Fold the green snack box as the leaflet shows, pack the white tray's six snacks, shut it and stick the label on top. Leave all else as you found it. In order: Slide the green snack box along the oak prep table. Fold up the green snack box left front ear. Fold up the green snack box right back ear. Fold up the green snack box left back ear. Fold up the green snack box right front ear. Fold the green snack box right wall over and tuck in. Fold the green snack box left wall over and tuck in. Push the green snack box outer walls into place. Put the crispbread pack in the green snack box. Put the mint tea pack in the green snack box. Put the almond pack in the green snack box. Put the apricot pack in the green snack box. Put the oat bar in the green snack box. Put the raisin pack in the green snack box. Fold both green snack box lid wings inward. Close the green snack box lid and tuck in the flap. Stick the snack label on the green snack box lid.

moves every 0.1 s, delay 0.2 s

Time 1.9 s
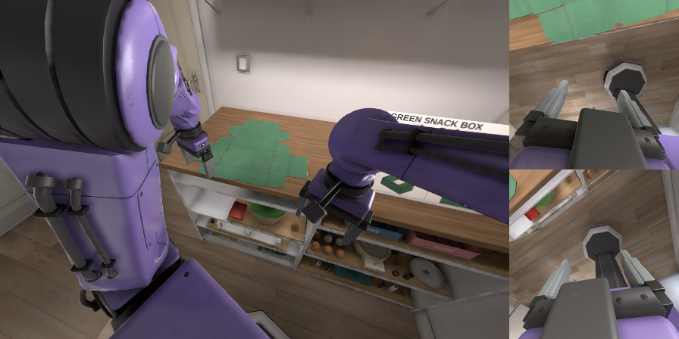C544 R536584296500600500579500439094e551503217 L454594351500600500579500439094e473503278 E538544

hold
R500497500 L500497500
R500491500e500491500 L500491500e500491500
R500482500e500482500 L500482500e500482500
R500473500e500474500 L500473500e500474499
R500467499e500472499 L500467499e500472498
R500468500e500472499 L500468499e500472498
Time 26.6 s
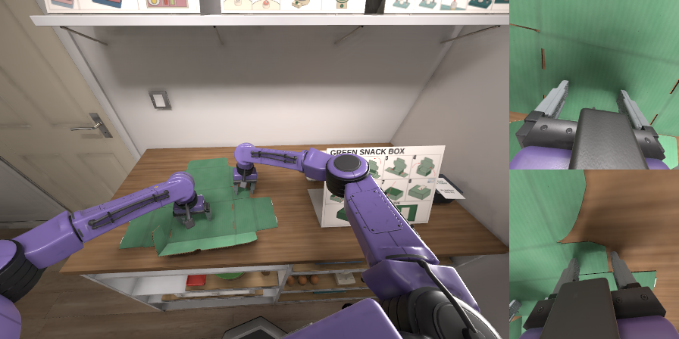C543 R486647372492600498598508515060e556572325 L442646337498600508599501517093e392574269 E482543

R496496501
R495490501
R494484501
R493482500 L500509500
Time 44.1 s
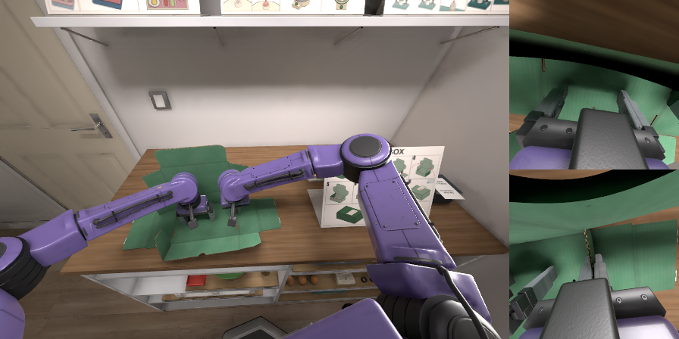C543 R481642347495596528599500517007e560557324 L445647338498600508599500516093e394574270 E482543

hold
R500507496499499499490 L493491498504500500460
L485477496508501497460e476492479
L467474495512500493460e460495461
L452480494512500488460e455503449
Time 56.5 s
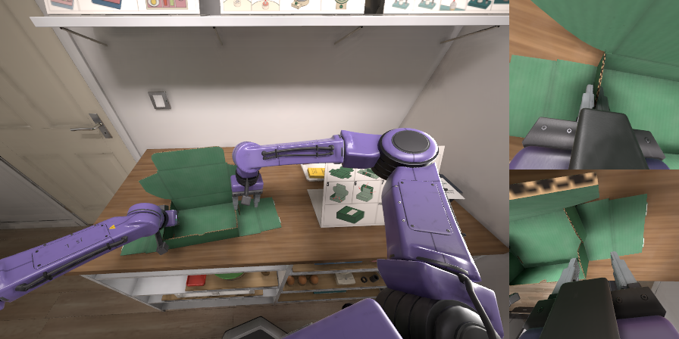C543 R496622340494600500598506519061e578552318 L420644336491585552598500518007e374576245 E482543

R566509525500500495500e543513482 L497507500502499494500
R565514523e543517480 L497507500502500493500
R565519522e542519478 L497507500503500493500
R560525520e535520480 L497507500502499493500
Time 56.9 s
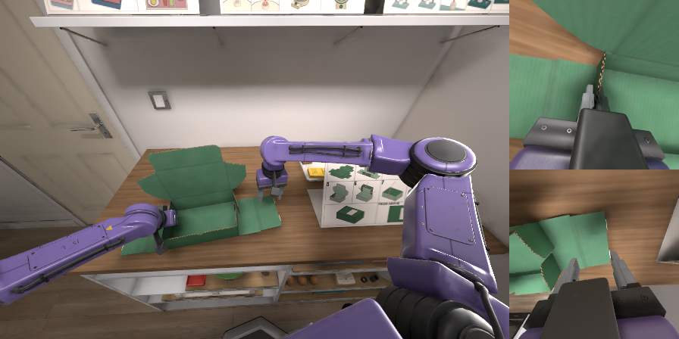C543 R515623347499600500598501519061e589554314 L420644336494585552598496518007e373576244 E482543

R542539514e521521489 L498507500502499495500
R520552507e508520498
R503553502
R495544500
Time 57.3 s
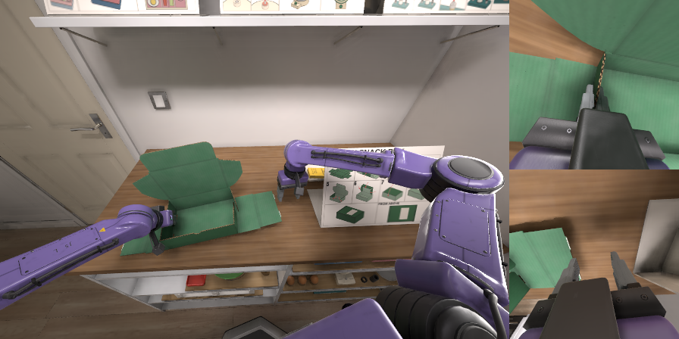C543 R532632353499600500598501519061e601560308 L420644336500585553598489518007e372577241 E482543

R489528499
R486514498
R486499498
R488487498
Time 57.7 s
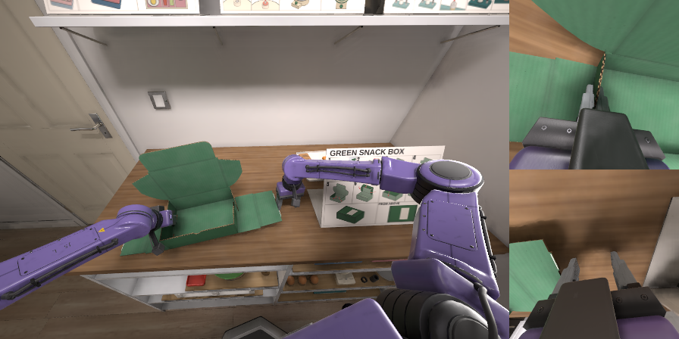C543 R531646352500600500598500519060e598564311 L420643336500584553598488518007e372577241 E482543

R485478497
R481475497 L499507501
R476481496e490494506
R472491495e484497510
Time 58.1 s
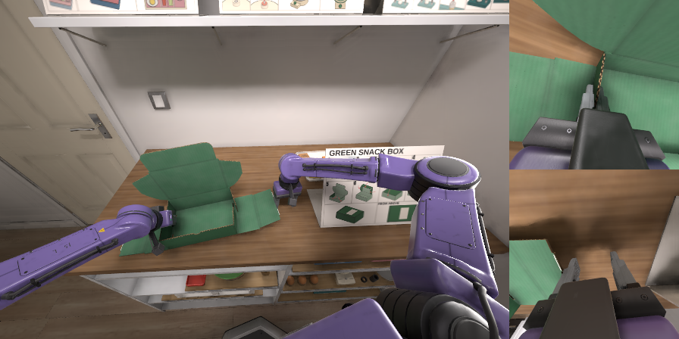C543 R528642352500600500598500519060e597563311 L419643336499585553598489518007e371577241 E482543

R469505495e479500513
R466515495
R464522494
R466522494500500501500
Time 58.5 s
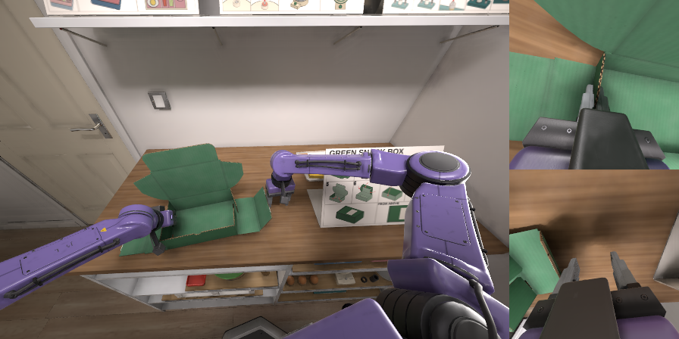C543 R519640350500600500598500519060e591561315 L420644336499585553598490518007e372577241 E482543

R474513496499500506500 L499507501501500502500
R484502498497500513500 L499507501500500505500
R488491498496500518500 L500507501500500507500
R488485498497500520500e528511487 L501507501500500508500e504506509
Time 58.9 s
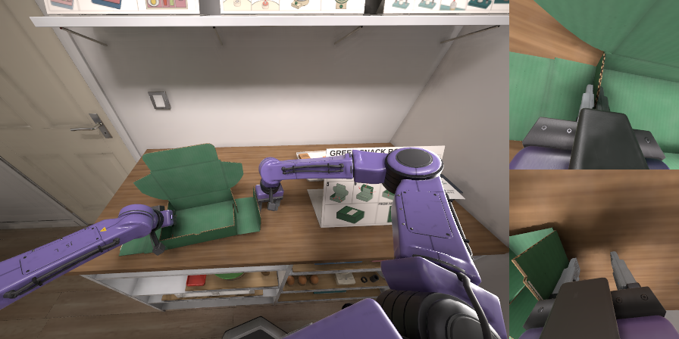C543 R511645349497600500598503518060e585562318 L420643336497585553598492518007e372577241 E482543

R482479500502501520500 Le504504508
R475475502507502518500
R469470504512504516500 L501509499498501503500
R466466506516506513500
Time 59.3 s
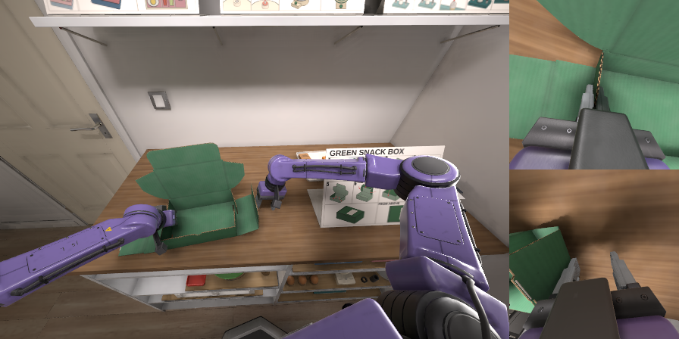C543 R507640348476597498595524518059e592565315 L419643336491584554598498519007e373577243 E482543

R465466506518507511500
R463469506518507510500e495491502
R460480503516506508500e486494508
R458491501513505506500e476496513
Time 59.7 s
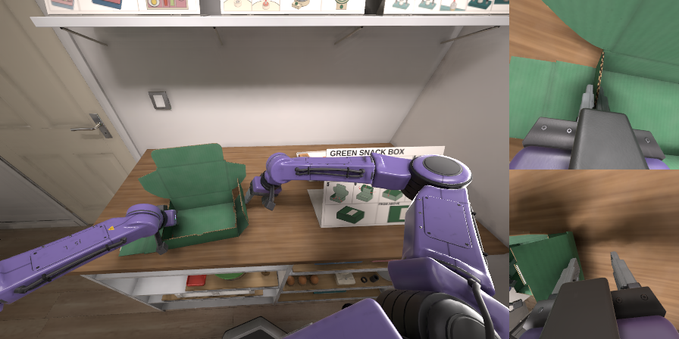C543 R497630349463591516592534518060e595563313 L420643336490584553598500519007e374577244 E482543

R460503498509504503500e472497515
R464510496e469500515
R467513495
R468513495500500499500
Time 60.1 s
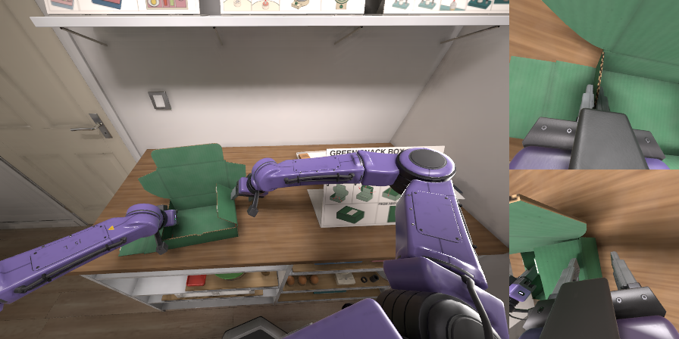C543 R484626349459586532591537517060e588561317 L420643336490584553598500519007e374577244 E482543

R475517496501499492500
R485519499502499485500
R496521501504500479500
R503522502504500476492e457493507
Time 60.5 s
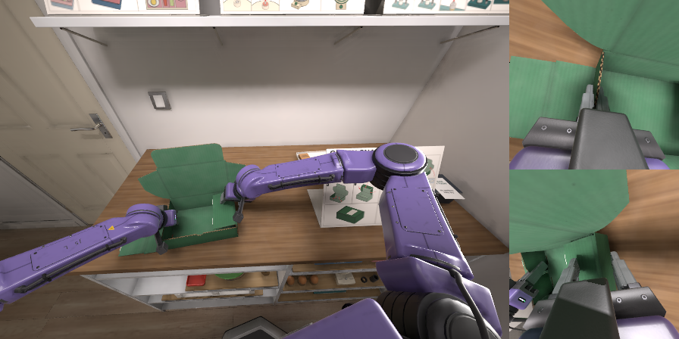C543 R475630348462586533592534518061e578561321 L420643336490584553598500519007e374577244 E482543

R510524503504500476500
R514524503505500477490
R514519502507500479500
R511511501510500481494
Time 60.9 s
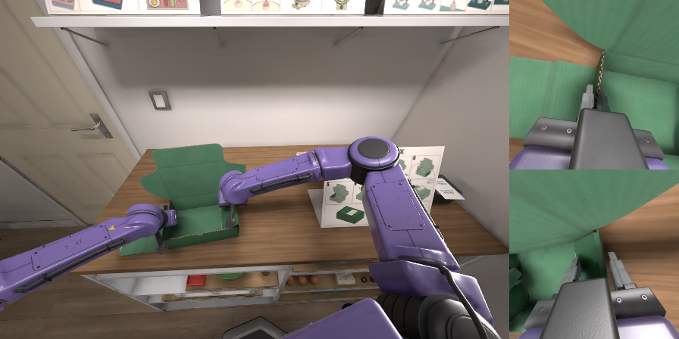C543 R476638348484592537598509519043e565559323 L420643336490584553598500519007e374577245 E482543

R510506501513499482500
R509503501513499482500e468491496
R507502501510499487500e477495497
R504501501
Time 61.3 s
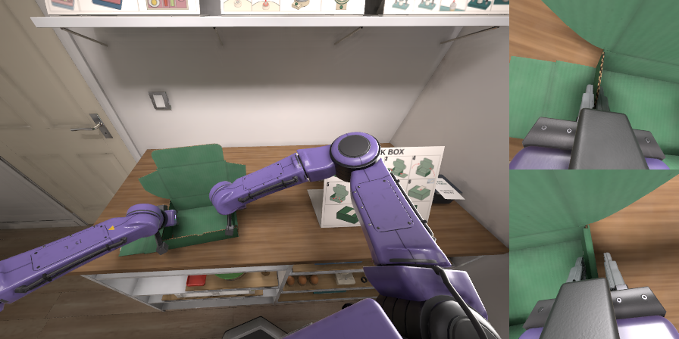C543 R480641348503588547597486519037e554556323 L420643336490584553598500519007e374577245 E482543

hold
hold
hold
hold
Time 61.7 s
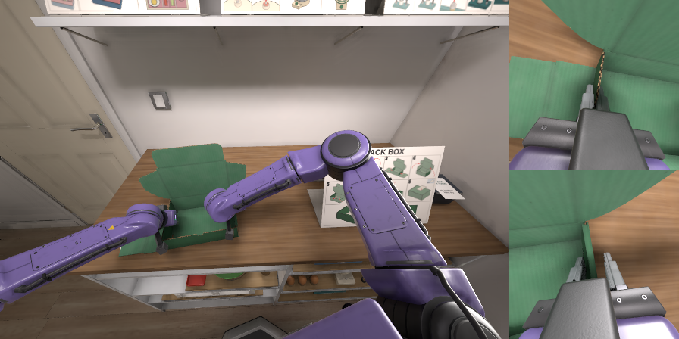C543 R481641348511584553595476518037e548554322 L420643336490584553598500519007e374577244 E482543

R501506501500500498500
R501510501501500498500
R501513501
R501514501
R501514501
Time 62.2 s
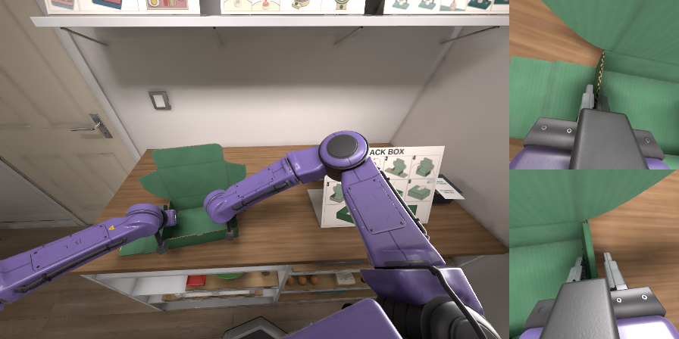C543 R481643348512583554595475518037e547555323 L420643337490584553598500519007e374577245 E482543

R502511501501500499500
R502505502502499498500
R503499502503499498497
R503498502
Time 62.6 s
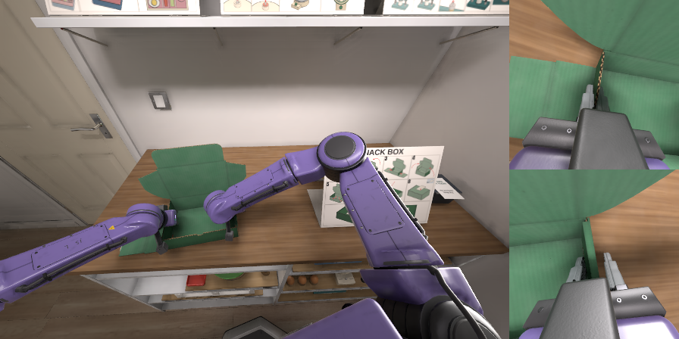C543 R481644348512584552595475518037e547555323 L420643337490584553598500519007e374577245 E482543

R504498503504500498497e500500500
Re499501500
R502500503502500499497
hold
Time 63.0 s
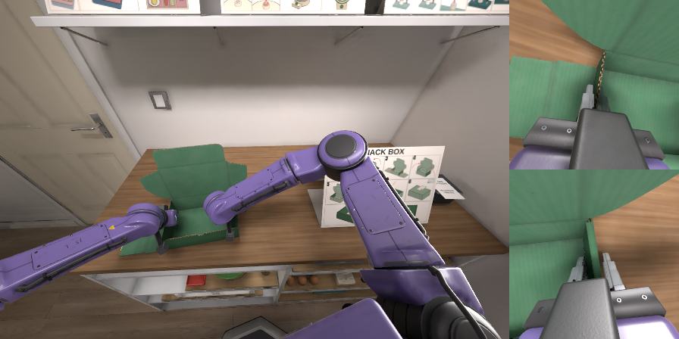C543 R482643348512583554595474519033e547554322 L420643336490585552598500518007e374577245 E482543

R502500503501500499497
hold
R502501503
R502504503
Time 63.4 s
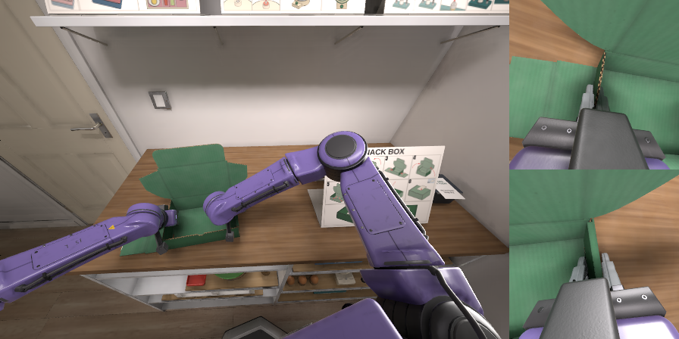C543 R482643347512583554595474519029e547555322 L420643336491585552598500518007e374576245 E482543

R502507503
R502508503501501499500
R503511503
R503512503
hold
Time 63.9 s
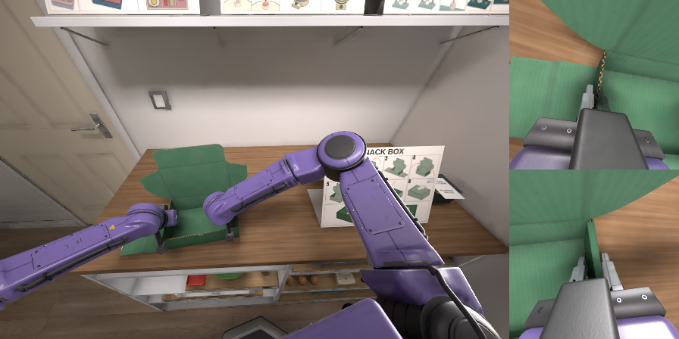C543 R481643348512583555595474519029e547555323 L420643336490585552598500518007e374577245 E482543

hold
R503511504501500498497
R503511504502500498496
R503511504502500498514
R503511504502500498509
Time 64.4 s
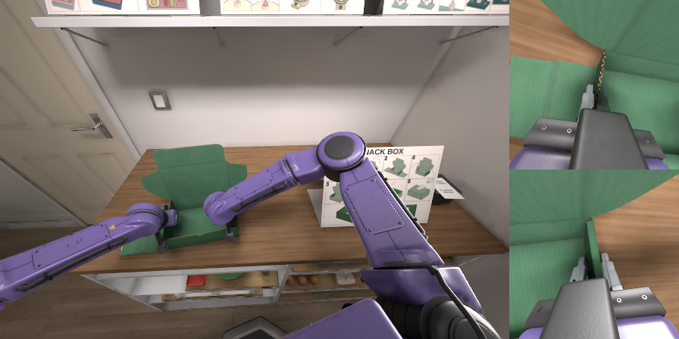C543 R481643348512583554595474519028e547555323 L420643337490585552598500518007e374577246 E482543

hold
hold
R501510504502500500500
R498508504498501506500
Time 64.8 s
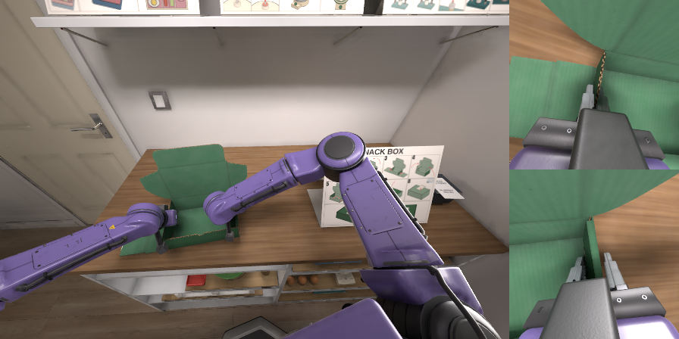C543 R482644348513584553595474519037e546555323 L420643337490585552598500518007e374577245 E482543

R495507504493502513497
R494503505490502518500e535512505
R495499507488501519500
R497497506491500515500
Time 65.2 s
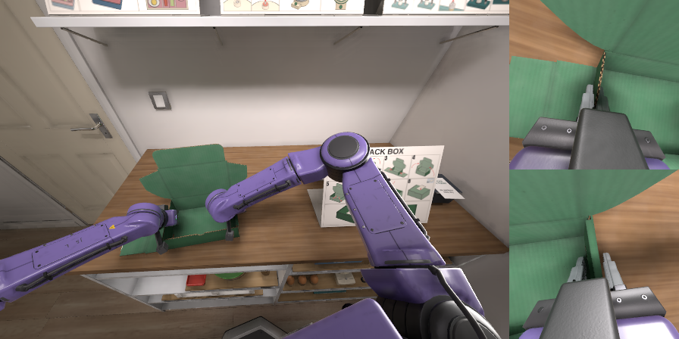C543 R481644347507587549597481518034e549556323 L420643337490585552598500518007e374577246 E482543

R498498504495500509500
hold
R498500501499500501497
hold
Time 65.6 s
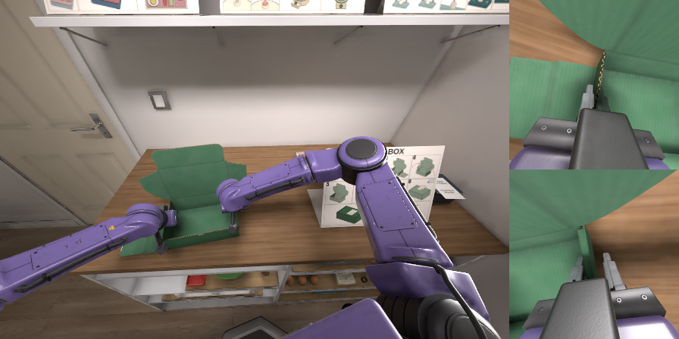C543 R480643348494592540598498519034e559559324 L420643336490585552598500518007e373577244 E482543

hold
R499501501
hold
hold
hold
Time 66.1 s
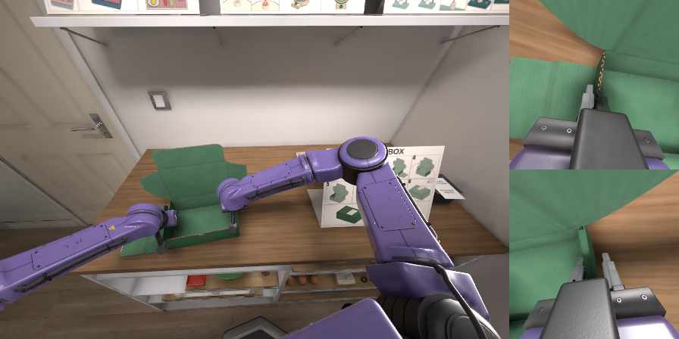C543 R480643348494592539598499519031e560559324 L420643336490585552598500518007e374577245 E482543

hold
R499503502
hold
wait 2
R499501501
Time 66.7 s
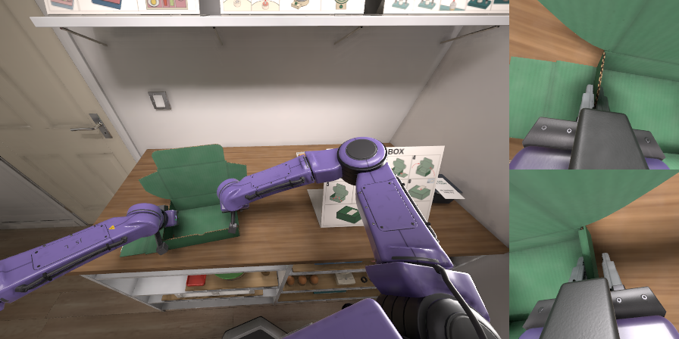C543 R480644348494592539598499519031e559559324 L420644336490585552598500518007e374577245 E482543

hold
hold
R499504501500500500469
R499507501 L499507501501500500515
R500508501
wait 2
